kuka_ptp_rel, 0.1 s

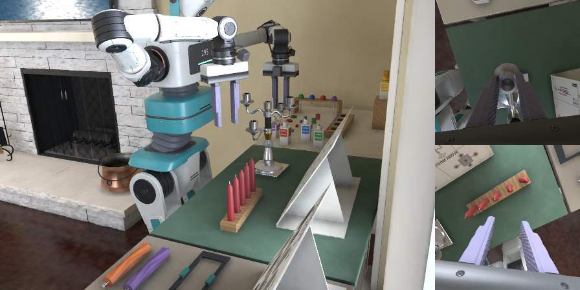R joints 140 57 -122 126 -63 85 95, 340 -241 1080, 0 0 -100, -57 -82 0, 44. L joints 102 63 -94 130 -82 91 155, 340 239 1005, 0 0 -100, 100 -3 0, 29. Torso joints 398. Base. Camera 857 -1291 1426, -44 83 -34, 89 45 -5

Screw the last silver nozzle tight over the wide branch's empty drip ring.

L: GRIP(16.8)
